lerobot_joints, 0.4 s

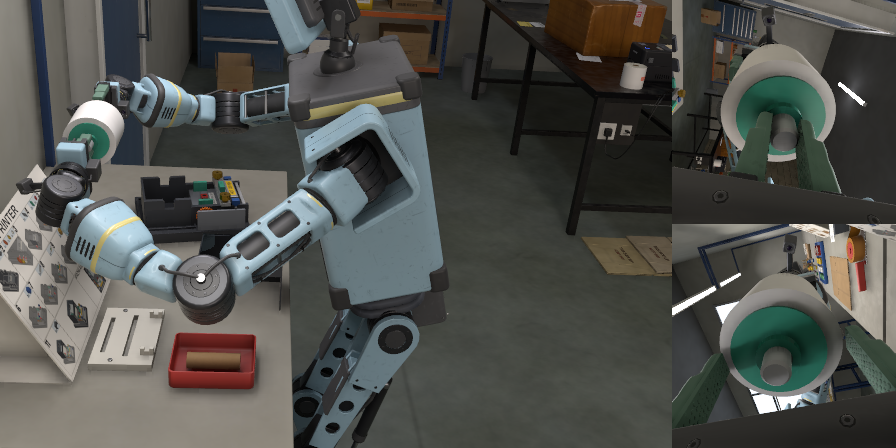R joints 75 35 -48 84 140 -58 22, 539 -67 370, -2 100 0, 0 0 -100, 102. L joints 69 33 -42 84 141 -58 19, 537 73 371, -1 -99 11, 0 11 99, 22. Torso joints 488. Base. Camera 173 1577 959, -8 -90 -44, -100 6 7
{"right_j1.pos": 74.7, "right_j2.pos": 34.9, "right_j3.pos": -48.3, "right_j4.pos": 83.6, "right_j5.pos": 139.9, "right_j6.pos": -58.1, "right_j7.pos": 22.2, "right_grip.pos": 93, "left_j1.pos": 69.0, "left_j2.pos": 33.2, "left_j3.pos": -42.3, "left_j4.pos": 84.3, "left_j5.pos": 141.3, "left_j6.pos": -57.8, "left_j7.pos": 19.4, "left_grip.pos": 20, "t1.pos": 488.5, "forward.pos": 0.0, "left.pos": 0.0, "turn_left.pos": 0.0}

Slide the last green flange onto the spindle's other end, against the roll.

{"right_j1.pos": 74.3, "right_j2.pos": 36.1, "right_j3.pos": -47.4, "right_j4.pos": 83.3, "right_j5.pos": 140.4, "right_j6.pos": -59.7, "right_j7.pos": 21.8, "right_grip.pos": 100, "left_j1.pos": 68.4, "left_j2.pos": 32.8, "left_j3.pos": -41.8, "left_j4.pos": 84.4, "left_j5.pos": 141.8, "left_j6.pos": -57.6, "left_j7.pos": 18.9, "left_grip.pos": 0, "t1.pos": 488.7, "forward.pos": 0.0, "left.pos": 0.0, "turn_left.pos": 0.0}
